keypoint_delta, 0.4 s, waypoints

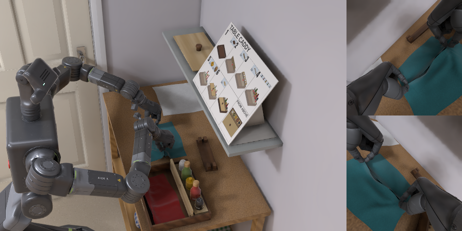R -15 1432 1478, -2 100 3, 85 0 52, 0, tips 15 36 125, 17 50 125, 6 45 63, -10 43 56, -22 42 51. L -66 1434 1645, 0 100 -3, -100 0 -8, 0, tips 16 -40 122, 17 -54 124, 7 -45 62, -10 -43 56, -22 -42 51. Base. Camera 1468, 1 64 77, 100 -2 0

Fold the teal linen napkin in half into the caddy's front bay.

R500480500t502516494i503485494m500500500r500500500l500500500 L500481500t501489496i502511495m500501501r500500500l501500500
